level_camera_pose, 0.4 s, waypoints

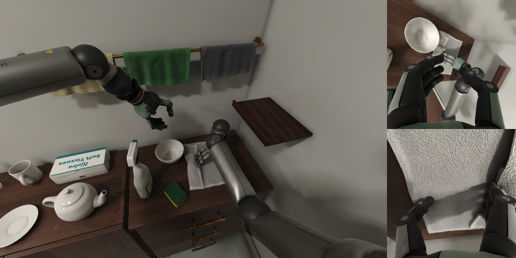R 100 684 522, -8 99 7, -97 -6 -26, 102, tips 0 -46 145, 23 73 146, 0 74 147, -23 74 146. L -109 386 490, 43 83 36, 72 -55 42, 30, tips 0 24 145, 23 -23 147, 0 -23 147, -23 -23 147. Base. Head -8 42. Camera 706, 0 67 74, 100 0 0
R525671380492599507403494474102t500500500i500500500m500500500r500500500 L473596373543583536572445542030t500500500i500500500m500500500r500500500 B500500500 E500500

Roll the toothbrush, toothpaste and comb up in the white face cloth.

R528668380492599507403494475091t500495500i500483500m500483500r500483500 Lt500501501r500499500
